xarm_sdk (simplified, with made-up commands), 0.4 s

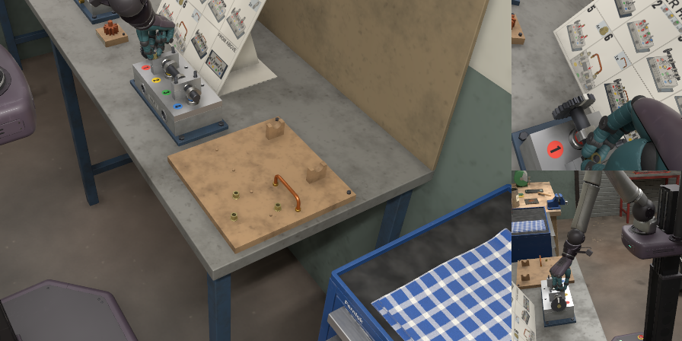R 501 181 116, 0 1 -100, 81 59 0, 3, tips 16 36 124, 23 51 124, 5 57 125, -10 42 56, -22 42 51. Base. Camera -13 -1066 971, 41 60 -69, 84 -53 3
arm.set_servo_cartesian([501.5, 180.7, 115.8, 179.9, -0.5, 126.3])
arm.set_gripper_position(24)
arm.move_thumb(16.4, 36.2, 124.1)
arm.move_index(23.4, 50.9, 123.8)
arm.move_middle(5.5, 57.0, 124.8)
arm.move_ring(-10.5, 42.3, 56.2)
arm.move_little(-22.0, 41.8, 50.9)
base.move(0.0, 0.0, 0.0)

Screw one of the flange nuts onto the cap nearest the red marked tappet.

arm.set_servo_cartesian([501.3, 177.8, 114.9, 180.1, 0.1, 88.7])
arm.set_gripper_position(3)
arm.move_thumb(17.0, 50.9, 119.1)
arm.move_index(21.9, 45.5, 121.4)
arm.move_middle(5.3, 47.4, 121.0)
arm.move_ring(-10.7, 42.5, 56.1)
arm.move_little(-21.6, 41.8, 50.8)
base.move(0.2, 0.0, 0.0)
